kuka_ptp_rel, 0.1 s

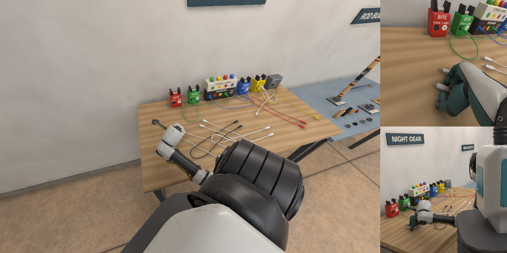R joints -4 12 109 -22 -78 89, 422 -373 -4, 38 8 -92, 21 -98 0, 11, tips 17 28 106, 17 66 108, 6 43 74, -10 40 66, -22 39 60. Torso joints 378. Base. Head -51 49. Camera 48 -65 627, 40 -51 -76, -78 -62 1

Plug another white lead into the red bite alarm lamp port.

GRIP(3.8)
